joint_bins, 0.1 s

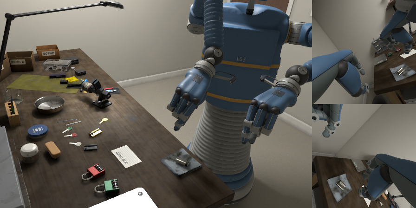R joints 137 -7 10 96 -105 -32 110, 847 -245 165, 21 -31 -93, 95 -16 27, 22, tips 27 41 198, 28 108 200, 11 70 119, -18 65 106. L joints 101 30 72 88 44 28 -116, 889 16 184, 38 -22 -90, -78 45 -44, 25, tips 27 -39 198, 27 -111 200, 11 -70 120, -18 -65 107. Torso joints 254. Camera 1769 -156 763, -85 -18 -49, -23 97 6

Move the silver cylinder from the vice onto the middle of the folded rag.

131 129 128 133 125 128 131 35 128 128 128 128 128 128 128 128 128 128 128 128 128 128 128 128 128 128 128 43 128 128 128 128 128 128 128 128 128 128 128 128 128
